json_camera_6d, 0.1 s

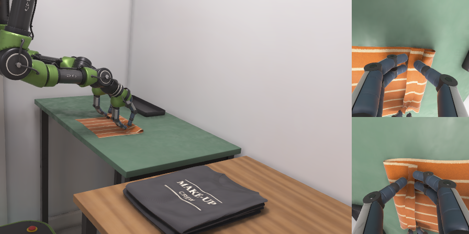R -205 29 1590, 12 90 42, -81 33 -48, 11, tips 0 -15 145, 12 13 146, -12 14 146. L -312 -26 1740, 12 90 42, 82 -33 48, 11, tips 0 15 145, 12 -14 146, -12 -13 146. Base. Camera 534, 10 -95 -28
{"right": {"position": [-0.205, 0.029, 1.590], "rotation": [0.571, 0.288, -0.769, -0.812, 0.335, -0.478], "gripper": 0.011, "thumb": [0.000, -0.015, 0.145], "index": [0.012, 0.013, 0.146], "middle": [-0.012, 0.014, 0.146]}, "left": {"position": [-0.312, -0.026, 1.740], "rotation": [-0.565, -0.287, 0.773, 0.817, -0.327, 0.475], "gripper": 0.011, "thumb": [0.000, 0.015, 0.145], "index": [0.012, -0.014, 0.146], "middle": [-0.012, -0.013, 0.146]}, "base": [0.000, 0.000, 0.000]}

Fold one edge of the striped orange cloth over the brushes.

{"right": {"position": [-0.211, 0.025, 1.585], "rotation": [0.571, 0.288, -0.769, -0.814, 0.326, -0.482], "gripper": 0.028, "thumb": [0.000, -0.023, 0.145], "index": [0.012, 0.022, 0.147], "middle": [-0.012, 0.022, 0.146]}, "left": {"position": [-0.317, -0.030, 1.734], "rotation": [-0.565, -0.286, 0.774, 0.816, -0.328, 0.475], "gripper": 0.027, "thumb": [0.000, 0.023, 0.145], "index": [0.012, -0.021, 0.146], "middle": [-0.012, -0.021, 0.146]}, "base": [0.000, 0.000, 0.000]}
